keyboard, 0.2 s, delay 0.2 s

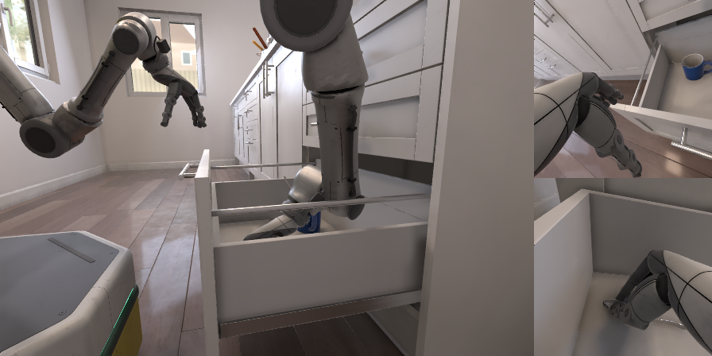R -16 294 439, -3 91 -41, -100 0 8, 0, tips 16 36 133, 19 53 133, 7 47 74, -11 43 66. L -229 -32 733, 0 100 0, -54 0 -84, 104, tips 9 10 133, 25 -112 135, 7 -113 135, -11 -113 131. Camera 308, 0 18 98, 100 2 0

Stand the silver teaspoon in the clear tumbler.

R> d1 r6 w2 thumb 1 1 0 index 1 -1 -1 middle 0 0 -2 ring 0 1 -3
